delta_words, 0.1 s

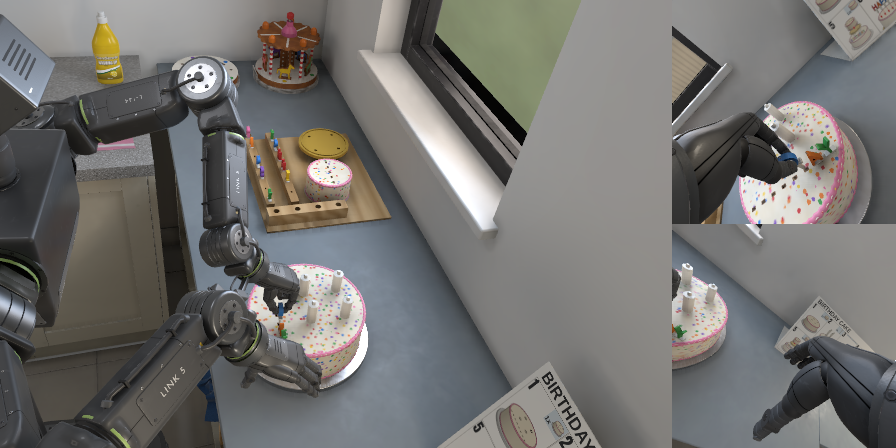R 11 777 501, 0 100 0, 99 0 16, 81, tips 13 -10 103, 18 89 104, 3 90 105, -11 90 102, -24 88 86. L 4 884 727, 3 100 1, -96 3 -28, 0, tips 13 -30 104, 14 -47 106, 5 -37 56, -8 -34 50, -18 -34 45. Base. Camera 1909, 8 67 74, 99 -12 0

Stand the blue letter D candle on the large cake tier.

R right 0 L left 2 down 8 away 1 ccw 1t502494498i501506497m500500500r500501501l500500500 B500500500
